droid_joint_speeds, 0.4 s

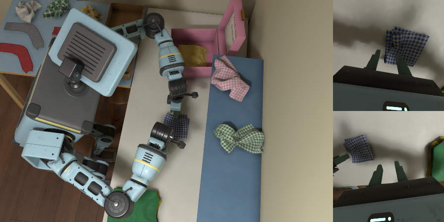R joints 120 34 -81 107 94 -93 74, 480 -107 943, 0 11 -99, 0 -99 -11, 34. L joints 127 31 -107 100 95 -72 67, 512 122 844, 1 -7 -100, -1 -100 7, 45. Torso joints 366. Base. Camera 578 -639 2399, -7 43 -90, 99 13 -1

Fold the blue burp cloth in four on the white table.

[0.01, 0.00, 0.00, 0.00, 0.00, 0.00, 0.00, 0.69, -0.06, -0.05, -0.09, -0.02, -0.07, 0.11, 0.03, 0.59, -0.002, 0.000, 0.000, 0.000]
